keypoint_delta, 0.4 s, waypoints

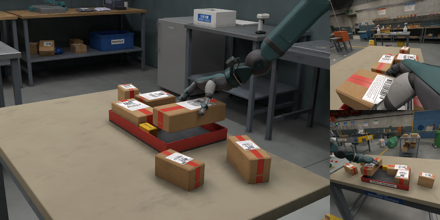R 83 383 1172, -56 71 -42, -60 -1 80, 85, tips 15 -4 125, 20 96 126, 3 96 125. Base. Camera 1358, 0 32 95, 100 -1 0

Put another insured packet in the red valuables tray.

R495517498491499511508499489t502521502i500485502m501490500 B500500500
